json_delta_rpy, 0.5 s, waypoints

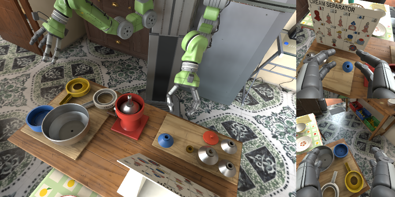R 463 -568 360, 51 -49 -71, -70 -72 0, 126, tips 18 -74 147, 18 74 147, -18 74 147, -18 -74 147. L 647 31 285, 67 -9 -73, -13 -99 1, 51, tips 18 33 147, 18 -34 147, -18 -33 147, -18 33 147. Base. Camera 1051 -93 807, -65 -1 -76, -8 100 5

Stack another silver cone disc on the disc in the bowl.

{"right": {"position": {"x": 0.1, "y": 0.3, "z": 0.1}, "thumb": {"thumb_x": 0.0, "thumb_y": 0.1, "thumb_z": 0.0}, "index": {"index_x": 0.0, "index_y": -0.1, "index_z": 0.0}, "middle": {"middle_x": 0.0, "middle_y": -0.1, "middle_z": 0.1}, "ring": {"ring_x": 0.0, "ring_y": 0.1, "ring_z": 0.0}}, "left": {"position": {"x": 61.8, "y": 165.6, "z": -98.5}, "rotation": {"roll": 0.3, "pitch": 0.4, "yaw": 21.6}, "thumb": {"thumb_x": 0.0, "thumb_y": 0.0, "thumb_z": -0.1}, "index": {"index_x": 0.0, "index_y": -0.5, "index_z": 0.0}, "middle": {"middle_x": 0.0, "middle_y": -0.3, "middle_z": 0.7}, "ring": {"ring_x": 0.0, "ring_y": 0.7, "ring_z": 0.3}}, "base": {"forward": 0.0, "left": -0.1, "turn_left": 0.0}}
